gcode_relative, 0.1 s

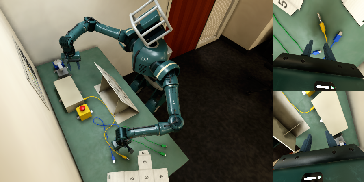R 515 -205 289, 1 1 -100, 94 -35 0, 46. L 487 371 53, 1 -1 -100, 100 -9 1, 37. Base. Camera 657 679 1089, -39 -48 -79, -83 56 6

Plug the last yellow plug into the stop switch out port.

T2 G91 G1 X-0.7 Y-7.3 Z0.9 A0.0 B0.0 C-5.9 S41.0
